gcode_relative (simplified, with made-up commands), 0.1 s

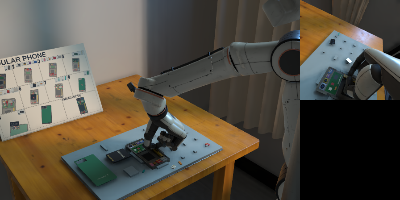R 490 236 773, 16 27 -95, 20 -95 -24, 0, tips 25 53 155, 26 78 157, 9 64 90, -15 60 80, -31 60 72. Camera -494 671 1511, 82 -35 -45, -39 -92 0

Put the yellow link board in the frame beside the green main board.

G91 G1 X0.0 Y0.0 Z0.0 A0.0 B0.0 C0.0 S0.9
M100 (thumb) 0.0 -1.3 0.0
M100 (index) 0.0 3.1 -0.1
M100 (middle) 0.0 -1.0 2.3
M100 (ring) 0.1 -1.2 1.6
